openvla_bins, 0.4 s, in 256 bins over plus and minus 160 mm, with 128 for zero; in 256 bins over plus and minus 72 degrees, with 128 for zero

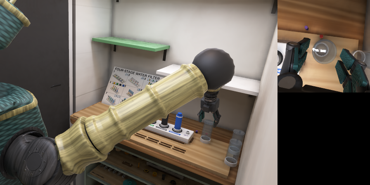R 381 151 1216, 13 81 57, 78 27 -56, 70. Base. Camera 1479, 9 -94 -33

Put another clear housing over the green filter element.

131 150 143 128 128 128 160 128 128 128
